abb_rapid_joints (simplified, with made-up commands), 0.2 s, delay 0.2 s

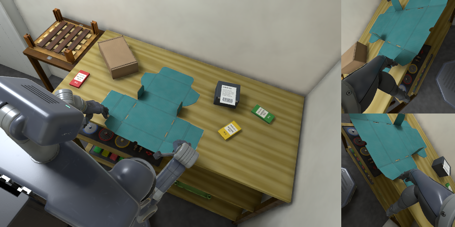R joints 42 6 -16 129 25 -114 -40, 333 -261 46, -14 -10 -99, 87 46 -17, 96, tips 15 -12 123, 18 102 125, 5 106 125, -13 107 122, -28 104 102. L joints 77 45 -99 134 38 -89 22, 329 161 44, -15 10 -98, -88 44 17, 96, tips 15 12 123, 18 -102 125, 4 -107 126, -13 -107 122, -28 -104 102. Torso joints 544. Base. Camera -66 -346 1053, 50 18 -85, 43 -90 7
T_ROB_R: MoveAbsJ [42.5,6.4,-16.3,128.9,25.1,-114.4,-39.6], v10, fine, tool0;
T_ROB_R: g_MoveTo 96.0;
T_ROB_R: Set_thumb [15.1,-12.3,123.0];
T_ROB_R: Set_index [18.4,101.9,125.0];
T_ROB_R: Set_middle [4.5,106.4,125.3];
T_ROB_R: Set_ring [-12.5,106.7,121.6];
T_ROB_R: Set_little [-28.1,104.4,102.2];
T_ROB_L: MoveAbsJ [77.2,45.3,-99.1,133.6,38.3,-89.2,21.6], v10, fine, tool0;
T_ROB_L: g_MoveTo 96.0;
T_ROB_L: Set_thumb [15.0,12.3,123.0];
T_ROB_L: Set_index [18.3,-101.5,125.4];
T_ROB_L: Set_middle [4.2,-106.6,125.6];
T_ROB_L: Set_ring [-12.5,-106.9,121.5];
T_ROB_L: Set_little [-28.1,-104.4,102.2];
Set_torso [544.0];
Set_base [0.0,0.0,0.0];

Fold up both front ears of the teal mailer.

T_ROB_R: MoveAbsJ [71.1,12.5,-42.6,126.4,43.0,-114.9,-27.4], v600, fine, tool0;
T_ROB_R: Set_thumb [14.9,-12.0,123.1];
T_ROB_R: Set_index [24.4,110.4,122.0];
T_ROB_R: Set_middle [4.6,106.8,124.9];
T_ROB_R: Set_ring [-12.6,106.7,121.6];
T_ROB_L: MoveAbsJ [82.7,42.9,-95.6,133.4,48.3,-84.7,18.3], v150, fine, tool0;
T_ROB_L: Set_thumb [15.0,12.0,123.1];
T_ROB_L: Set_index [24.5,-111.9,121.4];
T_ROB_L: Set_middle [4.0,-106.2,125.6];
Set_base [-0.1,0.0,0.0];
